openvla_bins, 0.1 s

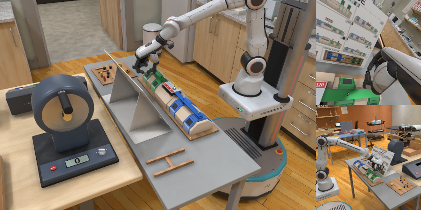R -68 -173 1487, -4 81 58, -100 1 -8, 3, tips 24 49 155, 26 83 156, 9 63 92, -15 60 82, -31 59 74. Base. Camera 825, 2 -81 -59

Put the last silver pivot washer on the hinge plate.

141 131 117 128 129 129 0 128 128 128 128 128 128 128 128 128 128 128 128 128 128 128 128 128 128
